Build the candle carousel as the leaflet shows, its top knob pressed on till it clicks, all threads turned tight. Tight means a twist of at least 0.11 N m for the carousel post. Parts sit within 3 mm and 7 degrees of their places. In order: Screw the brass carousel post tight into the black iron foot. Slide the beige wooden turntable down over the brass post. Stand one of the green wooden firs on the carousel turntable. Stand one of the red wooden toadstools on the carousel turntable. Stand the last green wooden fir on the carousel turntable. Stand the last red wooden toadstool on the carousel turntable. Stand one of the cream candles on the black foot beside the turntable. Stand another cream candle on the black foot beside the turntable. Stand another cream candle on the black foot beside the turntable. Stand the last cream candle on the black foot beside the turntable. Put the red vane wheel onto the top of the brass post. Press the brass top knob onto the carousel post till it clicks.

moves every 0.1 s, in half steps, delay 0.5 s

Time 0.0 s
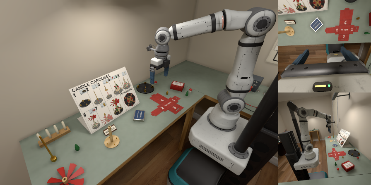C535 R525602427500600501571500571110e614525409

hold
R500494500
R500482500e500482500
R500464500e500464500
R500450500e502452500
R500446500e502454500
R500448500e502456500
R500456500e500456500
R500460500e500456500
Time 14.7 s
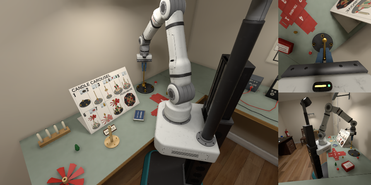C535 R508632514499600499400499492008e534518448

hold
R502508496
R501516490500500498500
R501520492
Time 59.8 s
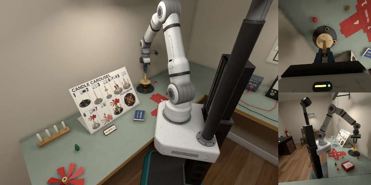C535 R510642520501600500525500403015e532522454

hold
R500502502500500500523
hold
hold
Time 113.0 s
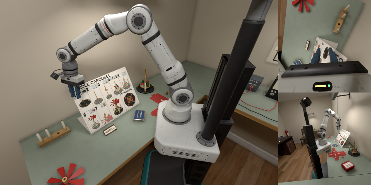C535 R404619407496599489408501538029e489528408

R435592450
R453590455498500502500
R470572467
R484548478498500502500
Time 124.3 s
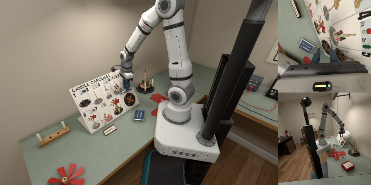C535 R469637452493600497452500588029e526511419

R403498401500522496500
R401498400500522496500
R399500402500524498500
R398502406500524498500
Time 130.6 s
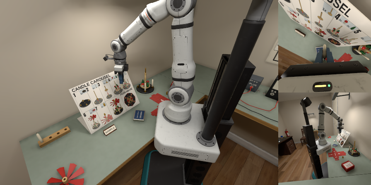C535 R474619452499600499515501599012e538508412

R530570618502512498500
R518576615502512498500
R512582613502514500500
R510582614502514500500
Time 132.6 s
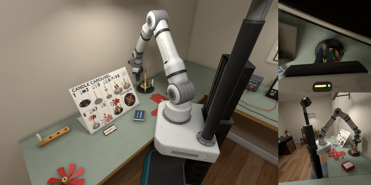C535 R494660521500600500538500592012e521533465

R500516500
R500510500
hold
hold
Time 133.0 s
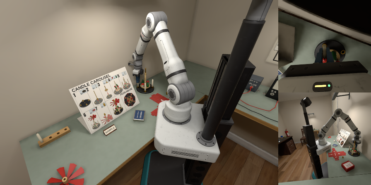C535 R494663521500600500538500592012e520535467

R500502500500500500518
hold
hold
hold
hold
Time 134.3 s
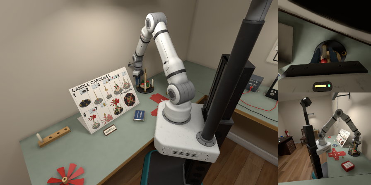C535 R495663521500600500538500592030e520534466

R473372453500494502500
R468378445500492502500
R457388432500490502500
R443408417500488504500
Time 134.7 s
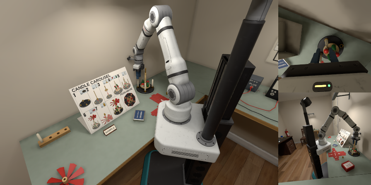C535 R495643515500600500537500593030e525523453

R432430404501486506500
R425452397501484506500
R419470392501482506500
R414486390499480508500
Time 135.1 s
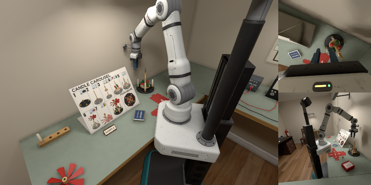C535 R488618504498600501532499595030e531514435

R412496388499480508500
R410502389499480508500
R410504387501480508500
R412506386499480508500
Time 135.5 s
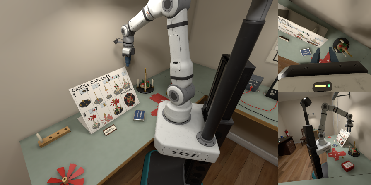C535 R474607484495600502522499598030e534510421

R412504386499480508500
R410506389499480508500
R408508389499480508500
R406512391497480508500
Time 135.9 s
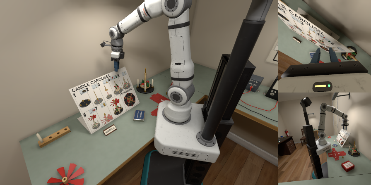C535 R456606461489599502508499600030e533509415

R405516395497480508500
R401524400497480508500
R398532404497478508500
R394542410497478508500
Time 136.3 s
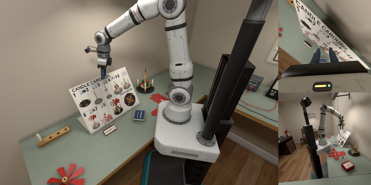C535 R438607439484599500494499600030e526510412

R391552419497478508500
R390562427497478510500
R391568433497478510500
R391570435497480508500
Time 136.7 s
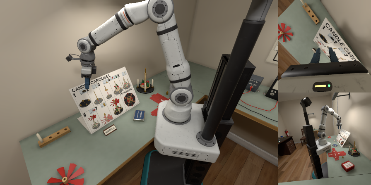C535 R419611418480598496479500598030e513514409

R393574437497482508500
R393576439497482508500
R393578441497482506500
R398576442497484506500
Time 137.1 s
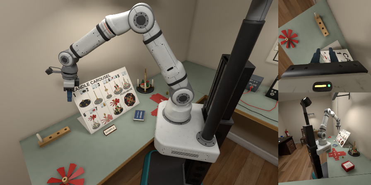C535 R397622403476597491464500593030e494524406

R406574447497486506500
R425560459497488506500
R447544471496490504500
R468528485
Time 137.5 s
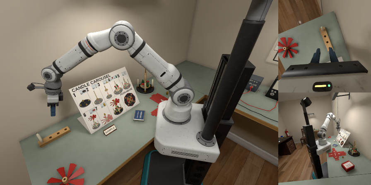C535 R376636390473595486453500588030e475541401

hold
hold
hold
R500500500
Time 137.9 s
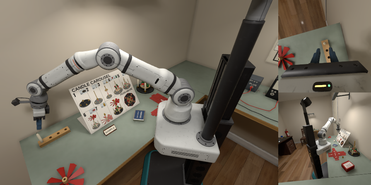C535 R360648381472594481445500584030e462559398

R498506500
R498518498
R496536496
R493552495
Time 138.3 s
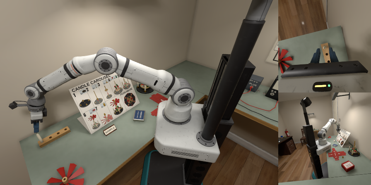C535 R358649381472594481444500583030e461561398

R491558493
R491554495
R493544495
R496532496
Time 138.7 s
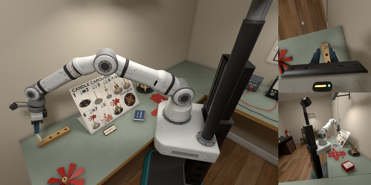C535 R358653380472594481445500583030e460563397

R498518498
R500508500
hold
hold
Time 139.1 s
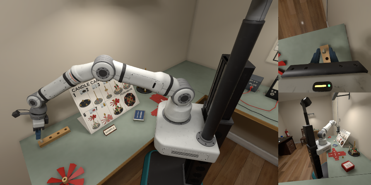C535 R356664379472594481444500583030e457571397

R500500500500500500480
hold
hold
R502498500
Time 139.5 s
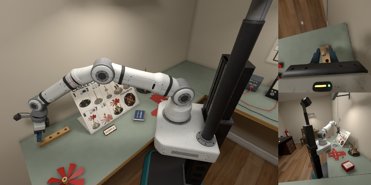C535 R356666379472594481445500583030e456572396

hold
hold
R500496500
R500480500
R502460502
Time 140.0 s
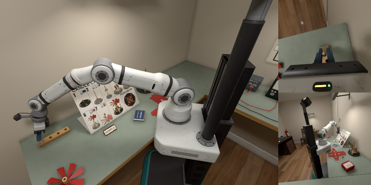C535 R356667379472594481445500583012e456572396

R513440505
R529430513
R559428526
R586430539
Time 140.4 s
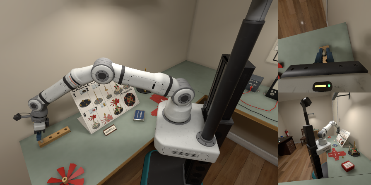C535 R356665379472594481445500583012e456572396

R603428546
R609426547
R612428549
R612428551
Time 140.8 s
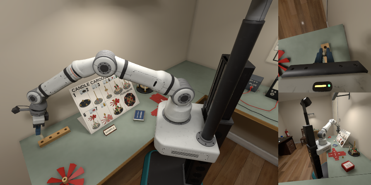C535 R362652382471594481445500583012e462558398

R612426551
R612426551
R612430555
R611434559
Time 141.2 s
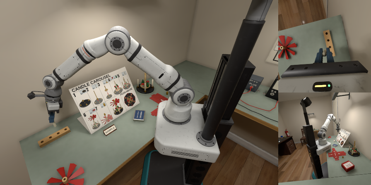C535 R383638391471594481445500583012e480535403

R608440569
R606444578
R603452588
R598460594
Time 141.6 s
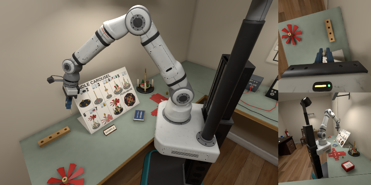C535 R406623401471594481445500583012e501519407

R593468603
R588474610
R584480614
R582484616
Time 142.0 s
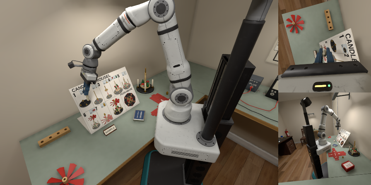C535 R428612416471594481445500583012e523511410

R580486618502500500500
R581486620
R581488620
R581488620
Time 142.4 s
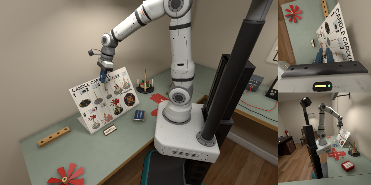C535 R447607437471594480445500583012e536508411

R581488620
R581486622
R583488622
R581488620
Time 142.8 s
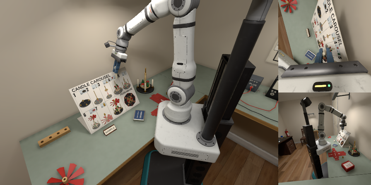C535 R463604461471594481445500583012e540508414

R581490620
R581494620
R581510620
R577528619
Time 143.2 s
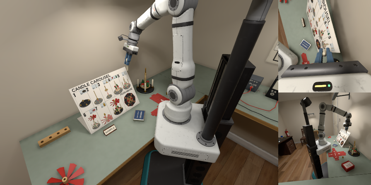C535 R480601484471594481445500583012e539509422

R568560610
R556586595
R540612572
R526628556
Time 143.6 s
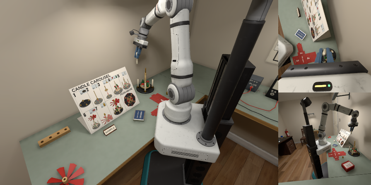C535 R496600508471594481445500583012e539513437

R514640539
R505640530
R502632520
R502616518
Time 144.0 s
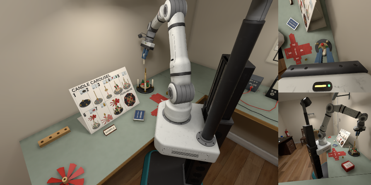C535 R508616526471594480444500583012e540521456

R501586512
R501556510
R500526504
hold
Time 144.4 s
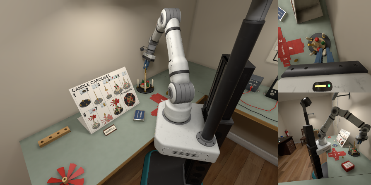C535 R509643533472594480444501583012e538533471

R500500500
hold
R500502500
R500510500
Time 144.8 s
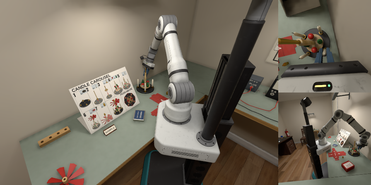C535 R510657535472594481444500583012e537540478

R500518500
R500522500
R500520500
R500518500
R500518500
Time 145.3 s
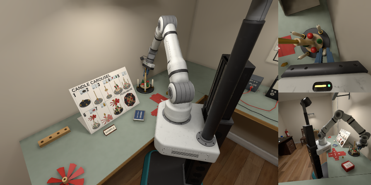C535 R510658535472594481444500583012e537541478

R500518500
R500516500
R500510500
hold
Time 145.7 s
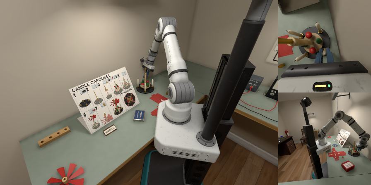C535 R510662535472594481444500583012e537543480

hold
R500502500500500500526
hold
hold
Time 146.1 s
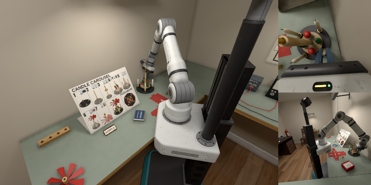C535 R510665535472594481445500583012e537544481

hold
hold
hold
R506490503
R515476509
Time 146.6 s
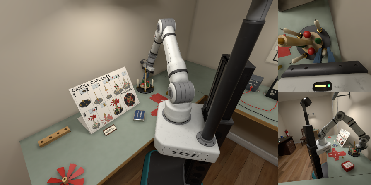C535 R510665535472594481445500583026e537545482

R525452511500500502500
R535428508498502504500
R541408490
R542398461
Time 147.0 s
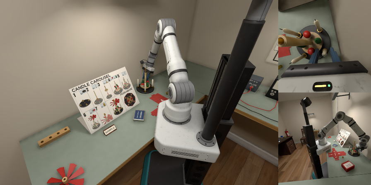C535 R510665535472594481444500583038e537544481

R535398434500498498500
R532404416503496494500
R518420402505494491500
R498440386505492489500
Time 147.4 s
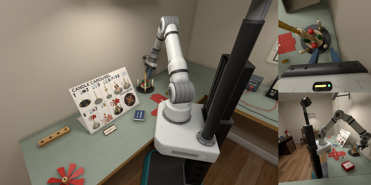C535 R517651536470593481445500584038e542538476

R475464378505492489500
R457486374505494491500
R443504375503496494500
R435516376502496496500
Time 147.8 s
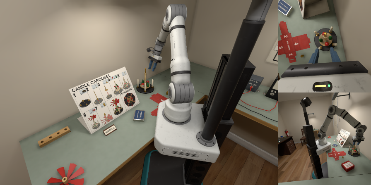C535 R523632520473595483444499583038e545522457

R429522381502496496500
R428526383502496496500
R426528383502498496500
R426528383502498496500
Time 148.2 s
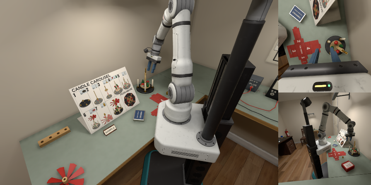C535 R515628495479597485440499580038e543512435

R426528383504498498500
R425528381502496498500
R425528381502496498500
R426528383502498496500
